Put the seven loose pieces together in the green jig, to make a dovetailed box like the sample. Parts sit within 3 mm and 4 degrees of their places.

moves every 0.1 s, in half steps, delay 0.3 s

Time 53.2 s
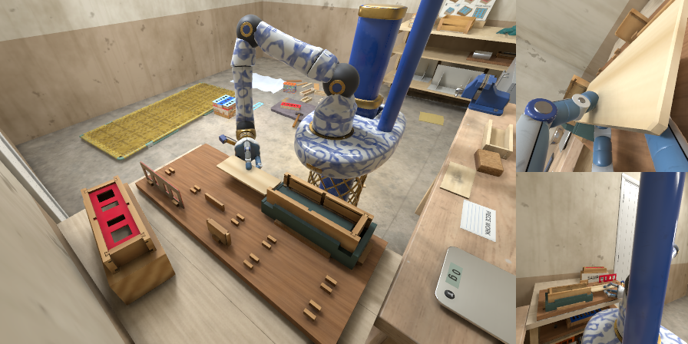C541 R491620389509499400501600499000t500488646i505504645m495504645e492543477

R508500491
R510500492
R509500494
R507498493
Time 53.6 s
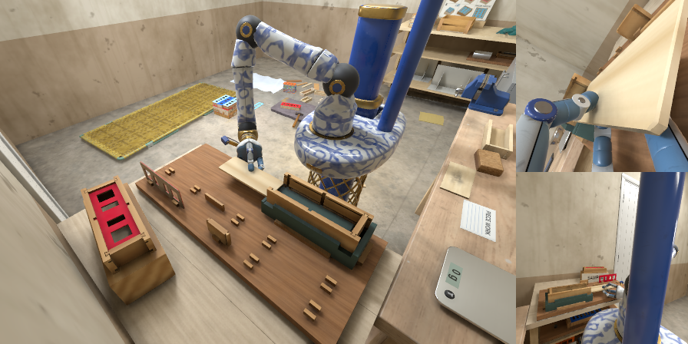C541 R493620388509499400501600499000t500488646i505504645m495504645e492544477

R507498493
R510500492
R510500492
R507500493
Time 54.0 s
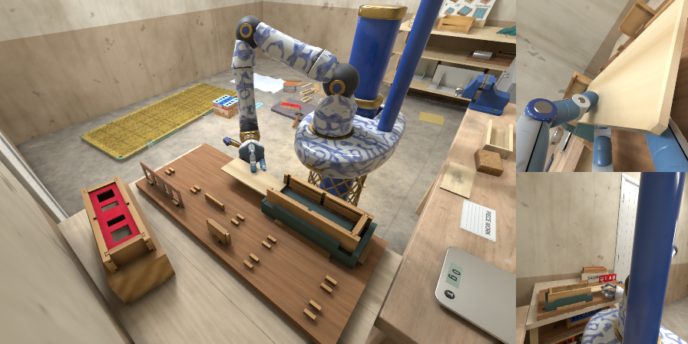C541 R495620386509499400501600499000t500488646i505504645m495504645e491544476

R507500493
R509500494
R510500492
R508498491
